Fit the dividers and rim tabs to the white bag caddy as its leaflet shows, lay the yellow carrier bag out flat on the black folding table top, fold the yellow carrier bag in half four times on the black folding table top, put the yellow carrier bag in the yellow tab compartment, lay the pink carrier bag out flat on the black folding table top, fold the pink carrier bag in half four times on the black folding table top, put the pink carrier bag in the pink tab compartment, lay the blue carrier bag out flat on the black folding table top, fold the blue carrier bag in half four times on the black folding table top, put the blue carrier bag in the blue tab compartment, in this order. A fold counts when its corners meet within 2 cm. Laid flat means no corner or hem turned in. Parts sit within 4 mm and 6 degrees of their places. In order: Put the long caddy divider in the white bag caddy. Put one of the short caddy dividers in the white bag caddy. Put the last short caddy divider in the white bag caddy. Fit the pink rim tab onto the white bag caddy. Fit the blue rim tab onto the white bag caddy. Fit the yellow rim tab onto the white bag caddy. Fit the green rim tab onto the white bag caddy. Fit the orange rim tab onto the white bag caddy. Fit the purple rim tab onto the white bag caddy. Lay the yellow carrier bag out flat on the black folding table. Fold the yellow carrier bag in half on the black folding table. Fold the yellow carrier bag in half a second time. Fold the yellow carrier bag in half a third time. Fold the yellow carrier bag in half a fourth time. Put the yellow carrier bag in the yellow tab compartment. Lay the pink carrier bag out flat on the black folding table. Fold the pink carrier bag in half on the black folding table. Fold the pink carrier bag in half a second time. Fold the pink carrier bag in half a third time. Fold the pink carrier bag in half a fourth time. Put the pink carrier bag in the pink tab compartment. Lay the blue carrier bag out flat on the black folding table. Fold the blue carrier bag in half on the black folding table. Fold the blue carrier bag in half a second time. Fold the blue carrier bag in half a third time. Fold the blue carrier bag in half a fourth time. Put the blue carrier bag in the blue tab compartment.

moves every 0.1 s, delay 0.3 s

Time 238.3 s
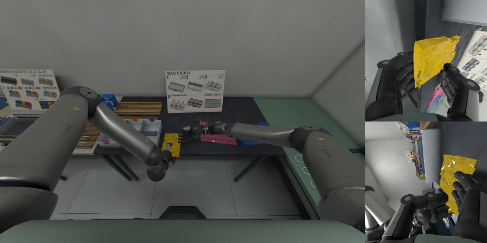C548 R490645358402520498520598500020t500527611i523565647m500565647r477566647e601583306 L481665336513570570499429571054t500548645i523474647m500476647r477476647e422558320 E500549

L500500496t500491500m500502500r500502500
R499502499 L500500497t500499500i500501500m500500501r500500501
Lt500498500i500503501m500503501r500503501
Lt500496500i500504500m500504500r500504500
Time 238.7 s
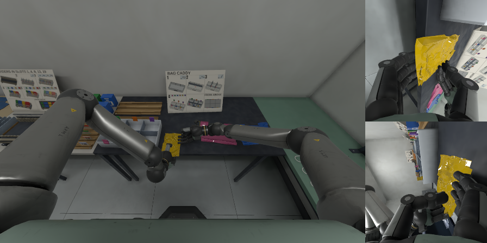C548 R490647358402520498520598501019t500527611i523564647m500564647r477564647e600585307 L481664334513570570499429571048t500544645i523475646m500478646r477479646e420560320 E500549

L500499499t500492500i500505500m500505500r500505500
Lt500489500i500505500m500505500r500504500
Lt500488500i500505500
Lt500488500
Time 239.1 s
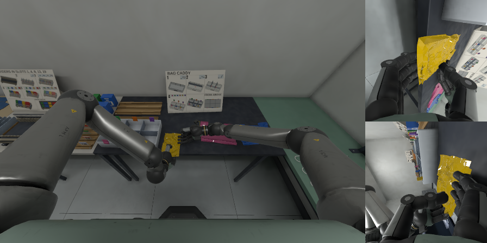C548 R490647358402520498520598501018t500527611i523563647m500563647r477563647e600585307 L481664334513570570499429571040t500538645i523479647m500481647r477481647e420561320 E500549

Lt500497501m500503500r500502500
Lt500497501i500502500m500503500r500503500
L500499499t500497501i500502500m500503500
Lt500496501m500503500r500503500
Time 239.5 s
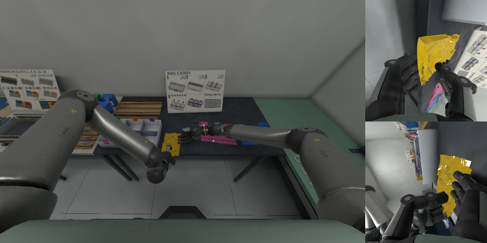C548 R490647358402520498520598501018t500527611i523563647m500563647r477563647e600585307 L481664334513570570499429571024t500527645i523484647m500485647r477485647e420561320 E500549

Lt500495500i500502500m500504499r500503499
Lt500495500i500503500m500504499r500503500
Lt500494499m500504499
Lt500494499i500503500m500505499r500501500
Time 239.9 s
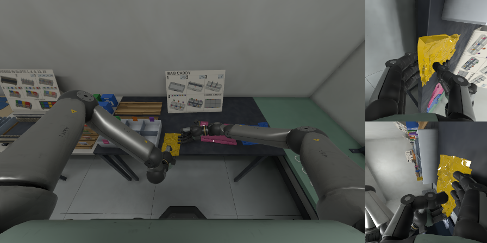C548 R490647358402520498520598501018t500527611i523563647m500563647r477563647e600585307 L481664334513570570499429571017t500523646i523485647m500488647r477488647e419561320 E500549

Lt500494499i500504499
Lt500494499i500505499m500505498
Lt500494499i500506498m500506498
Lt500494499
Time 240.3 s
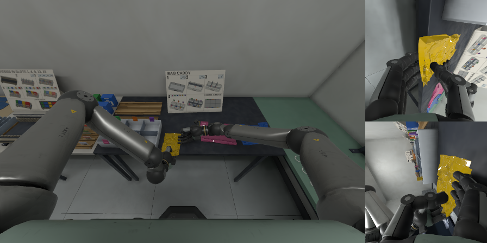C548 R490647358402520498520598501018t500527611i523563647m500563647r477563647e600585307 L481664333513570570499429571010t500518646i523486648m500490647r477490647e419561320 E500549

hold
hold
hold
hold
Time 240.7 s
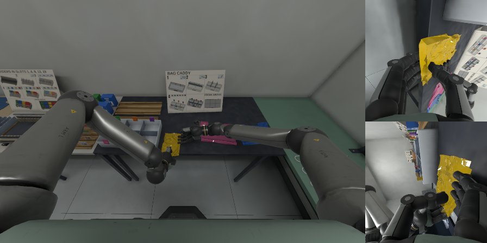C548 R490647358402520498520598501018t500527611i523563647m500563647r477563647e600585307 L481664333513570570499429571002t500511645i523488647m500491646r477491646e419561320 E500549

hold
R500501499 L500493503496500500500
L500486505491500500500e473496492
L500484507489500500500i500501499m500503498e469497491
L500485508489500500500m500503499e481491494
L500485509489500500500i500502499
